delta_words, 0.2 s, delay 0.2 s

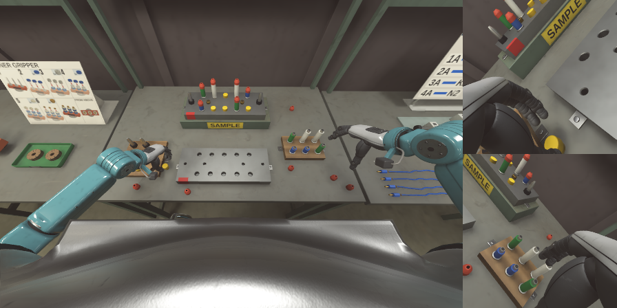R 367 434 264, 0 100 0, -20 0 98, 96, tips 15 -12 123, 23 106 124, 6 106 125. L -279 577 291, 0 100 0, -20 0 -98, 43, tips 15 -18 124, 24 -75 125, 7 -76 125. Base. Head 0 60. Camera 636, 0 87 50, 100 0 0

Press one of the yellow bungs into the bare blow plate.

R right 0 tipaway 0t500500500i499500500m500500500 L left 11 down 7 away 2 ccw 1 open 1t500500500i500500500m500500500 B500500500
